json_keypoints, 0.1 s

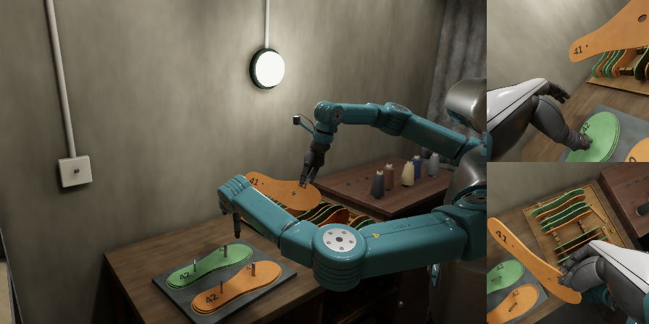R 536 81 236, 7 69 -72, 13 -72 -68, 0, tips 16 40 124, 24 54 125, 7 53 125. L 660 283 145, 16 -24 -96, -78 57 -27, 86, tips 16 4 124, 24 -97 125, 6 -97 125. Base. Camera 115 996 614, 55 -78 -30, -81 -58 0
{"right": {"points": [527.1, -2.1, 322.7, 534.6, 87.9, 243.0, 537.1, 73.4, 229.5], "thumb": [15.6, 39.7, 124.4], "index": [24.4, 54.1, 124.9], "middle": [6.7, 53.0, 124.8]}, "left": {"points": [641.5, 312.0, 259.7, 619.1, 313.1, 130.5, 701.3, 252.9, 159.1], "thumb": [15.5, 3.6, 124.3], "index": [23.9, -97.1, 125.4], "middle": [6.1, -97.3, 125.4]}, "base": [0.0, 0.0, 0.000]}

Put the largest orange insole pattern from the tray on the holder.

{"right": {"points": [527.5, -2.2, 322.8, 534.8, 88.3, 243.6, 537.4, 73.8, 229.9], "thumb": [17.0, 57.4, 117.6], "index": [22.3, 46.1, 121.6], "middle": [5.8, 46.0, 121.7]}, "left": {"points": [610.8, 291.2, 291.1, 607.9, 277.5, 160.6, 662.8, 201.6, 210.6], "thumb": [15.6, 3.5, 124.3], "index": [23.8, -97.6, 125.3], "middle": [6.0, -97.9, 125.3]}, "base": [0.0, -0.1, 0.000]}
